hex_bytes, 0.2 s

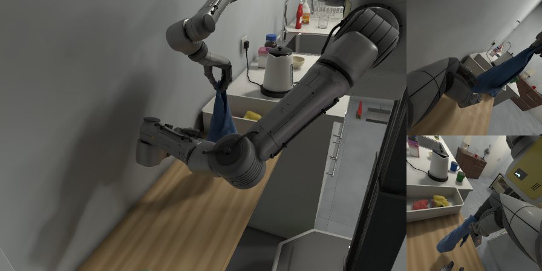R 21 441 996, -1 99 13, 95 -3 30, 0, tips 18 48 133, 18 63 136, 6 57 134, -11 55 131. L -45 610 934, 90 34 28, 33 -10 -94, 24, tips 15 -31 134, 25 -71 135, 7 -71 135, -11 -71 131. Camera 818, -3 54 84, 100 6 0

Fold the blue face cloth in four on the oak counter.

800800800800800800FFF80080080080080080080080080080080080082B7D88747E67FB82CC46800800800800800800800800800800800800
